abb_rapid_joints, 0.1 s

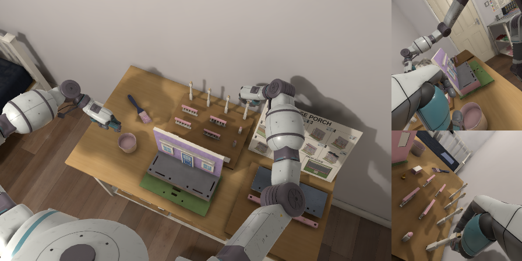R joints 74 27 -52 52 87 -68 -73, 899 -190 180, 21 -2 -98, 17 99 2, 0, tips 21 44 152, 24 73 154, 9 54 82. L joints 73 71 -81 92 136 -66 -92, 564 361 175, -1 -26 -97, 5 96 -26, 19, tips 24 -30 133, 26 -86 135, 9 -54 93. Torso joints 554. Base. Camera 79 -208 1441, 42 15 -89, 32 -95 0
T_ROB_R: MoveAbsJ [73.8,26.6,-52.2,52.2,87.2,-68.1,-72.7], vmax, fine, tool0;
T_ROB_R: g_MoveTo 0.0;
T_ROB_R: Set_thumb [21.4,44.2,152.4];
T_ROB_R: Set_index [24.2,72.8,154.0];
T_ROB_R: Set_middle [9.0,53.7,82.1];
T_ROB_L: MoveAbsJ [73.3,71.0,-80.7,92.1,135.5,-65.6,-91.7], vmax, fine, tool0;
T_ROB_L: g_MoveTo 19.2;
T_ROB_L: Set_thumb [24.2,-30.4,133.4];
T_ROB_L: Set_index [25.5,-85.9,135.2];
T_ROB_L: Set_middle [8.5,-54.0,92.6];
Set_torso [554.1];
Set_base [0.0,0.0,0.0];

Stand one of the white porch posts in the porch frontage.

T_ROB_R: MoveAbsJ [74.4,26.8,-52.2,52.9,87.3,-68.7,-71.9], vmax, fine, tool0;
T_ROB_R: Set_thumb [23.4,59.4,147.7];
T_ROB_R: Set_index [26.8,58.0,149.1];
T_ROB_R: Set_middle [9.0,54.2,80.5];
T_ROB_L: MoveAbsJ [73.2,70.9,-80.8,92.1,135.5,-65.6,-91.8], vmax, fine, tool0;
T_ROB_L: g_MoveTo 19.5;
T_ROB_L: Set_thumb [23.9,-30.3,133.3];
T_ROB_L: Set_index [25.1,-86.2,134.9];
T_ROB_L: Set_middle [8.6,-54.0,92.7];
Set_base [0.0,-0.2,0.0];
